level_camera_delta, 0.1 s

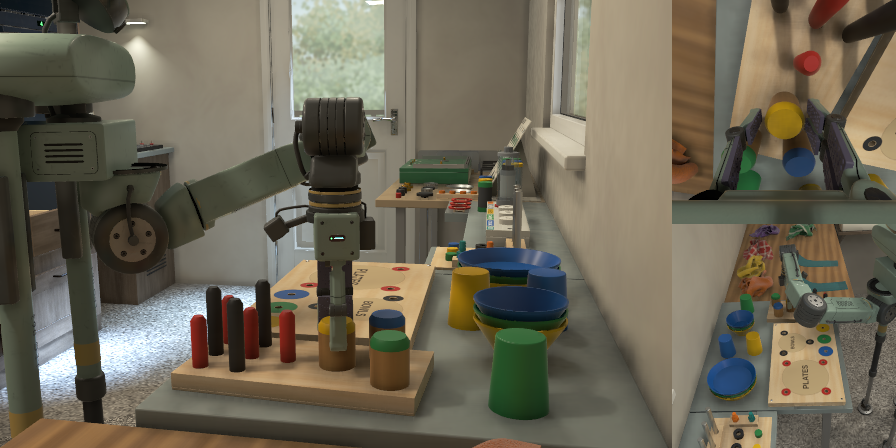R -3 279 837, 0 100 0, -5 0 100, 57. Base. Camera 351, 0 18 98, 100 1 0

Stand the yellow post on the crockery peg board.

R500499500500500500478
